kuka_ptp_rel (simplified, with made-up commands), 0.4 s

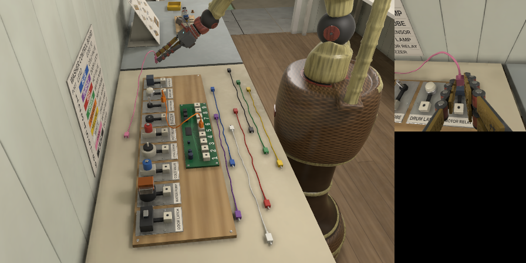R joints 23 8 61 76 109 36 39, 730 -133 150, 78 27 -56, 33 -94 1, 16. Torso joints 274. Base. Camera 344 1217 807, 13 -78 -62, -99 -15 -1

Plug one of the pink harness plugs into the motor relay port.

PTP_REL {A1 0.04, A2 0.32, A3 5.65, A4 -1.44, A5 7.94, A6 0.14, A7 -6.97}
GRIP(0.0)
